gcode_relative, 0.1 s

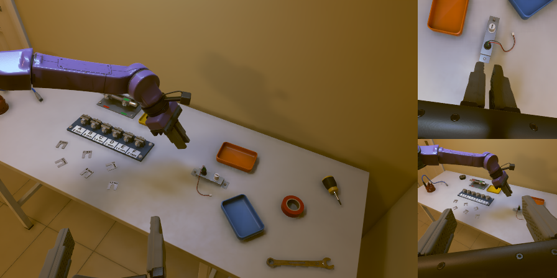R 378 -3 1231, 40 87 -28, 92 -39 8, 94. L 652 329 934, 36 -37 -86, -78 -62 -7, 13. Camera 369 -190 1586, 40 55 -73, 85 -52 7

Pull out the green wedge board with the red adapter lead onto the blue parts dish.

T2 G91 G1 X6.6 Y-4.8 Z-13.7 A0.2 B1.3 C-0.7 S12.6
